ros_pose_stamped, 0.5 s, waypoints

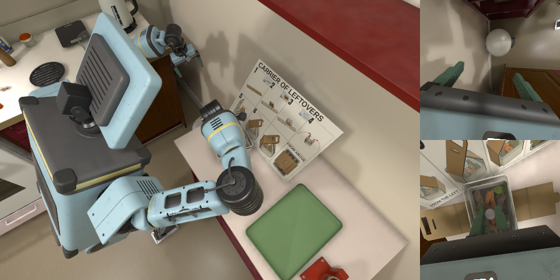R 526 -197 81, 31 -20 -93, -36 -93 7, 21. L 626 235 92, 23 -9 -97, -90 35 -25, 110. Base. Camera 199 -505 868, 28 40 -87, 78 -62 -4
right_pose: {position: {x: 0.5260, y: -0.1965, z: 0.0813}, orientation: {x: 0.967, y: -0.176, z: 0.173, w: 0.070}}
right_gripper: {position: 0.0214}
left_pose: {position: {x: 0.6257, y: 0.2352, z: 0.0925}, orientation: {x: -0.559, y: 0.819, z: -0.103, w: 0.072}}
left_gripper: {position: 0.1100}
base: {forward: 0.0000, left: 0.0000, turn_left: 0.000}

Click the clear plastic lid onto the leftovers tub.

right_pose: {position: {x: 0.5161, y: -0.2008, z: 0.0780}, orientation: {x: 0.965, y: -0.178, z: 0.181, w: 0.060}}
right_gripper: {position: 0.0000}
left_pose: {position: {x: 0.6256, y: 0.2351, z: 0.0926}, orientation: {x: -0.559, y: 0.819, z: -0.103, w: 0.072}}
